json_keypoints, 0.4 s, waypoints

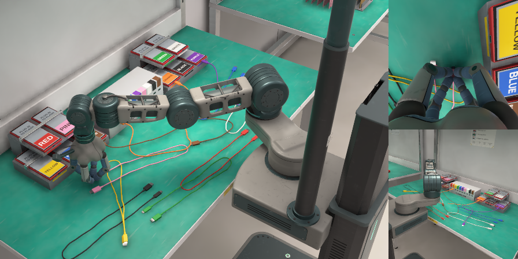R 575 329 19, 0 0 -100, 48 -88 0, 8, tips 0 -14 156, 14 0 156, 0 13 155, -13 0 155. Base. Camera -368 1107 1201, 44 -63 -64, -82 -58 0
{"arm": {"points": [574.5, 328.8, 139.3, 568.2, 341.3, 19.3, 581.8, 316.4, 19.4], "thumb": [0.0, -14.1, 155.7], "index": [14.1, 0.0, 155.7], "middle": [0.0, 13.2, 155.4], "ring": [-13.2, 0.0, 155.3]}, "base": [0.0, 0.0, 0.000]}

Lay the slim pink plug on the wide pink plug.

{"arm": {"points": [533.6, 322.8, 163.1, 529.5, 331.7, 43.1, 538.5, 313.9, 43.2], "thumb": [0.0, -6.1, 151.7], "index": [0.0, 0.0, 147.9], "middle": [0.0, 0.2, 148.4], "ring": [-0.2, 0.0, 148.3]}}
